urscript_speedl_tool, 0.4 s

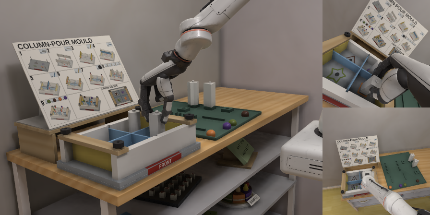R -25 297 1120, -2 100 0, -76 -2 66, 30, tips 21 40 176, 34 91 178, 8 92 177, -14 60 80, -31 59 72. Base. Camera 426, -1 23 97, 100 4 0

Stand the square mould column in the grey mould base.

speedl(in_tool([0.000, -0.001, 0.008, 0.00, 0.00, 0.00]), a=5)
rq_move(226)
set_thumb([0.000, 0.000, 0.000])
set_index([0.000, 0.000, 0.000])
set_middle([0.000, 0.000, 0.000])
set_ring([0.000, 0.000, 0.000])
set_little([0.000, 0.000, 0.000])
set_base([0.000, 0.000, 0.000])
